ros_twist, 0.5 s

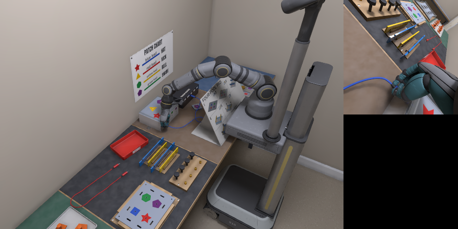R 491 282 49, 1 -26 -97, -4 96 -26, 4, tips 14 30 104, 21 46 105, 5 48 106. Base. Camera -159 1238 1093, 41 -64 -64, -84 -54 -1

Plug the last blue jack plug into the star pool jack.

twist: {linear: {x: 0.001, y: 0.001, z: 0.000}, angular: {x: 0.00, y: 0.00, z: 0.00}}
gripper: {position: 0.014}
thumb: {thumb_x: -0.004, thumb_y: -0.040, thumb_z: 0.013}
index: {index_x: 0.002, index_y: 0.025, index_z: 0.006}
middle: {middle_x: 0.002, middle_y: 0.026, middle_z: 0.008}
cmd_vel: {linear: {x: 0.000, y: 0.000}, angular: {z: 0.000}}
